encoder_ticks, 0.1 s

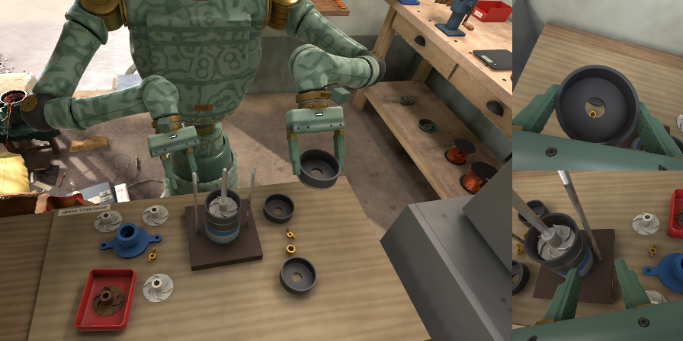R joints 59 34 -67 128 57 -107 -83, 491 -86 177, 69 18 -70, 24 -97 -1, 42. L joints 80 41 -61 112 76 -108 -86, 595 188 297, 72 0 -69, 0 -100 0, 87. Torso joints 328. Base. Camera 998 -91 782, -63 22 -74, 23 97 10
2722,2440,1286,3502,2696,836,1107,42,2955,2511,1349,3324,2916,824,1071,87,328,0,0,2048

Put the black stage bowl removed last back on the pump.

2673,2541,1290,3550,2645,887,1111,42,3008,2452,1316,3363,2988,709,1208,77,328,0,0,2048
